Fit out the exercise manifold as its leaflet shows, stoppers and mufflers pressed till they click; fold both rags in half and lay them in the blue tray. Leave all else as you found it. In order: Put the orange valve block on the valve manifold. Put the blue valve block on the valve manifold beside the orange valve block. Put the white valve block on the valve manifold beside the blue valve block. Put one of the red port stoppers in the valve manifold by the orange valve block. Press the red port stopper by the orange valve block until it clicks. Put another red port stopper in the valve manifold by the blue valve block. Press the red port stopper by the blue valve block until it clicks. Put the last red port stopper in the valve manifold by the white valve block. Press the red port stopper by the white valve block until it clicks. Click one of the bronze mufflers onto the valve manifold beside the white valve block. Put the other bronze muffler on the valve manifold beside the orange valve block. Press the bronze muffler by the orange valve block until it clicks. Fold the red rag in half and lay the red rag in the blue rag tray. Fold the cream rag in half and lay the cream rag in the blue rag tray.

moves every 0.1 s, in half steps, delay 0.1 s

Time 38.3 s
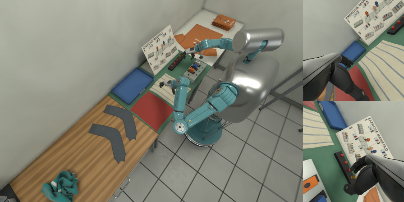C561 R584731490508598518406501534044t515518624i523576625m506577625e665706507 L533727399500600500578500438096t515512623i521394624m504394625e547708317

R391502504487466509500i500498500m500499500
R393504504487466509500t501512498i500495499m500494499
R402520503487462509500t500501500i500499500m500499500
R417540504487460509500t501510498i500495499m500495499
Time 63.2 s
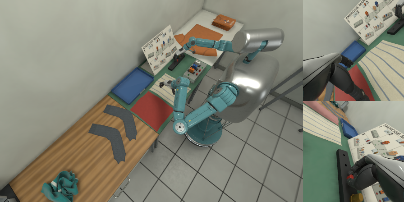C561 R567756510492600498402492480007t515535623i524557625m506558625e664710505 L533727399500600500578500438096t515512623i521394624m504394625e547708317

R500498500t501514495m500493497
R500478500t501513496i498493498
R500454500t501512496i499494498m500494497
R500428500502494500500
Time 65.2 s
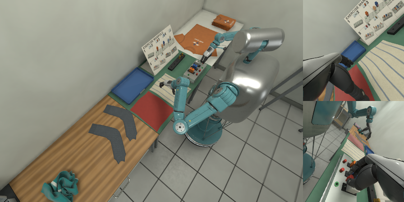C561 R624737482493600496420492441008t515534624i524557625m506558625e715685508 L533727399500600500578500438096t515512623i521394624m504394625e547708317

R506538498t501510497i499495498
R500520500t500509497
Rt500508498
hold
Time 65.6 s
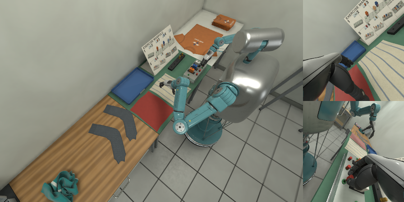C561 R625744481493600495420492441008t515535624i524556625m506558625e716685507 L533727399500600500578500438096t515512623i521394624m504394625e547708317

hold
hold
R500508498
R500516498i499497499m500496499
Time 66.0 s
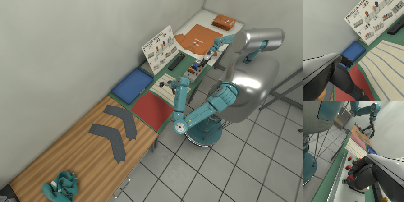C561 R625744481493600495420492441008t515534624i524556625m506558624e716685507 L533727399500600500578500438096t515512623i521394624m504394625e547708317

R500518500
R500514500t501508498
R502510500t501507498
R502510500m500497499
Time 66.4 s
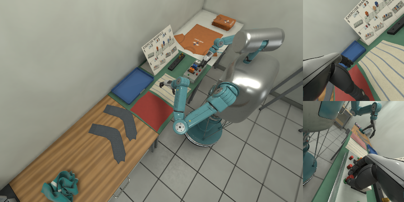C561 R625746481493600496420492441008t515534624i524556625m507558625e716687507 L533727399500600500578500438096t515512623i521394624m504394625e547708317

R502510500500500498500
hold
hold
R502494500
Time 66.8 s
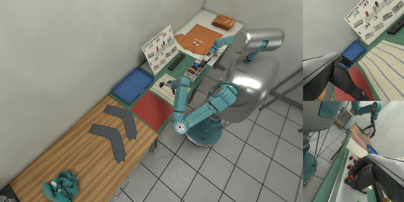C561 R625746481493600496420492441008t515534624i524556625m507558625e716687507 L533727399500600500578500438096t515512623i521394624m504394625e547708317

R502484500
R500484500
hold
hold
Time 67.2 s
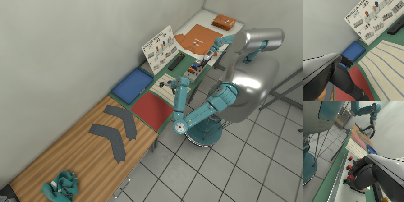C561 R626744481494600496420492441008t515534624i524556625m507558625e716686507 L533727399500600500578500438096t515512623i521394624m504394625e547708317

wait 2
R500506504
R502514506
R502518504
R500516500
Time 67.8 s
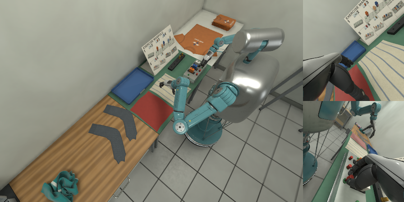C561 R626745481494600496420492441008t515534624i524556625m507558625e716686507 L533727399500600500578500438096t515512623i521394624m504394625e547708317

R500510500
hold
Rt501507498m499495498
Rt501508498
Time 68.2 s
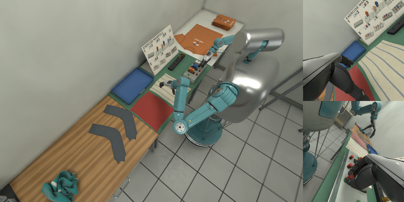C561 R625746481493600496420492441008t515535624i524557625m507558625e716687507 L533727399500600500578500438096t515512623i521394624m504394625e547708317

R502506500
R502494500
R502476500
R500480500
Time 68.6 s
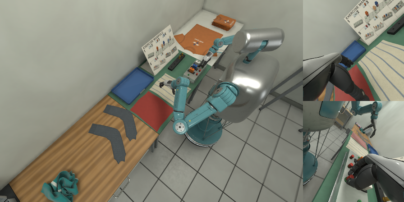C561 R626747481494600495420492441008t515534624i524557625m506558625e716686507 L533727399500600500578500438096t515512623i521394624m504394625e547708317

R500492500
Rt500507498m500497499
Ri500497500
Rt500506498
